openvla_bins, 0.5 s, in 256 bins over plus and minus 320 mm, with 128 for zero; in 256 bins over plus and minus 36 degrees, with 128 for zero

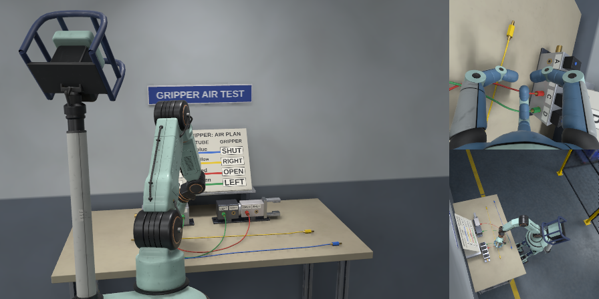R -255 285 1864, -58 64 50, 9 -56 82, 22, tips 0 -19 133, 16 10 133, -17 10 133. Base. Camera 804, 0 -97 -24

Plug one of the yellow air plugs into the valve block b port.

111 139 122 126 40 105 41 128 128 128 128 128 128 128 128 128 128 128 128
